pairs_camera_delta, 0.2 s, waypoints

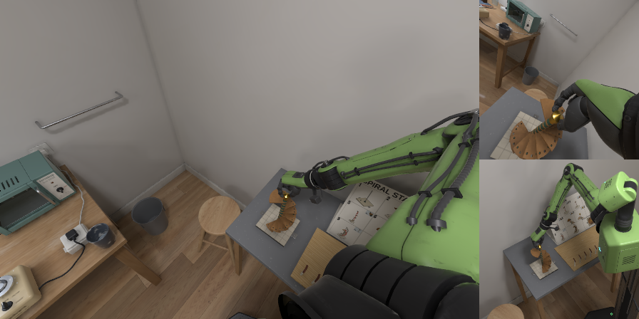R 180 135 730, -1 69 73, -73 -50 47, 1, tips 3 36 124, 26 61 125, 6 44 68, -10 41 62. Base. Head -29 46. Camera 859, 0 -70 -72

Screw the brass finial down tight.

position x=+1 y=+0 z=+0 rotation rx=+0.0 ry=+0.1 rz=+0.1 grip=-1 thumb thumb_x=+14 thumb_y=+8 thumb_z=-3 index index_x=-7 index_y=-9 index_z=-4 middle middle_x=+0 middle_y=+0 middle_z=+1 ring ring_x=+0 ring_y=+0 ring_z=+0 | base forward=+0 left=+0 turn_left=+0.0
